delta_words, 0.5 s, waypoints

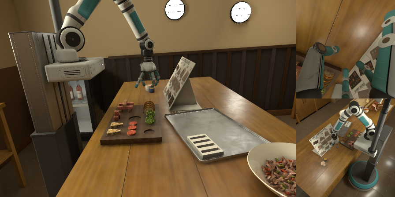R -10 283 1196, 1 100 -1, 90 -1 -44, 61, tips 0 -39 147, 113 -37 129, 22 31 147, -22 31 147, -111 -36 131. Base. Camera 402, -2 30 95, 100 7 0

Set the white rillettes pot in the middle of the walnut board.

R right 2 away 172 ccw 8 open 5t500497500i500500500m502503500r498503500l499499499 B500500500
